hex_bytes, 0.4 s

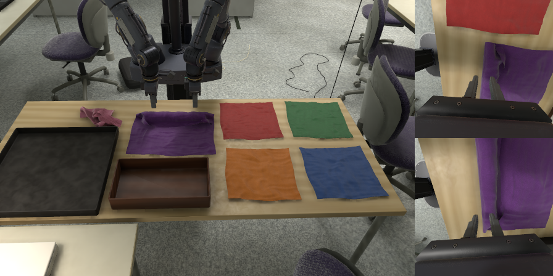R -223 834 1150, 0 100 0, 4 0 -100, 26. L -44 834 1156, 0 100 1, 4 1 -100, 26. Base. Camera 927, 1 67 74, 100 -1 0

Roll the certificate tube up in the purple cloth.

7FD773977800800800C3B7FE77E978800800800C38800800800
